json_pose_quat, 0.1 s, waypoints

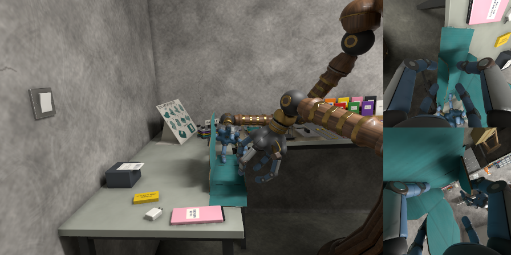R 694 -114 875, 2 94 -34, -29 33 90, 123, tips 0 -68 178, 77 2 178, 0 74 179, -76 0 179. L 619 165 891, 47 -23 -85, 65 74 16, 72, tips 0 45 179, 45 0 179, 0 -46 179, -45 0 179. Base. Camera 700 992 1236, 14 -97 -21, -99 -13 -8
{"right": {"position": [0.694, -0.114, 0.875], "rotation": [0.094, -0.113, 0.811, 0.566], "gripper": 0.123, "thumb": [0.000, -0.068, 0.178], "index": [0.077, 0.002, 0.178], "middle": [0.000, 0.074, 0.179], "ring": [-0.076, 0.000, 0.179]}, "left": {"position": [0.619, 0.165, 0.891], "rotation": [0.270, 0.358, 0.894, -0.021], "gripper": 0.072, "thumb": [0.000, 0.045, 0.179], "index": [0.045, 0.000, 0.179], "middle": [0.000, -0.046, 0.179], "ring": [-0.045, 0.000, 0.179]}, "base": [0.000, 0.000, 0.000]}

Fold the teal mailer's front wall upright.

{"right": {"position": [0.693, -0.108, 0.868], "rotation": [0.087, -0.108, 0.812, 0.567], "gripper": 0.131, "thumb": [0.000, -0.076, 0.179], "index": [0.074, 0.000, 0.179], "middle": [0.000, 0.075, 0.179], "ring": [-0.074, 0.000, 0.179]}, "left": {"position": [0.634, 0.214, 0.876], "rotation": [0.195, 0.361, 0.905, -0.112], "gripper": 0.073}, "base": [0.001, 0.000, 0.000]}
